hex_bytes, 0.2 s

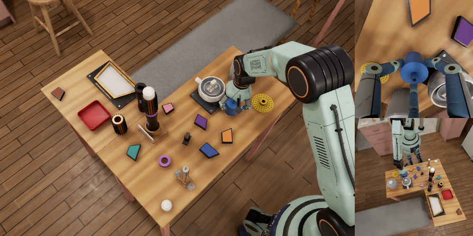R 235 1030 590, 0 100 0, -79 -1 61, 51, tips 0 -32 146, 29 17 146, -30 17 146. Base. Camera 1084, 1 89 46, 100 -2 0

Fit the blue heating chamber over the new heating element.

7FF8396668018027C7BEE800800800800800800800800800800800800
